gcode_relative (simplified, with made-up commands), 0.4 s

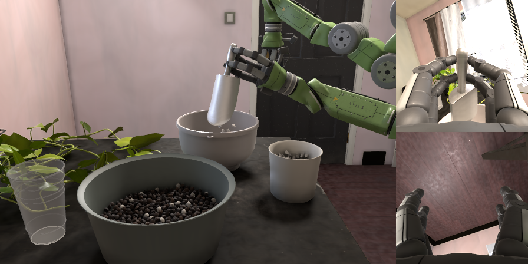R 290 -625 1081, 0 0 -100, 71 71 0, 126, tips 18 -74 147, 18 74 147, -18 74 147, -18 -74 147. L 595 -276 1190, 88 -22 43, -8 -95 -31, 15, tips 18 15 146, 18 -16 146, -18 -13 145, -18 13 145. Camera 966 626 1318, -27 -91 -32, -95 30 -2

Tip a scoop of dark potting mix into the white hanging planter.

T2 G91 G1 X-10.2 Y-6.9 Z-6.2 A3.2 B-3.8 C-1.3 S0.2
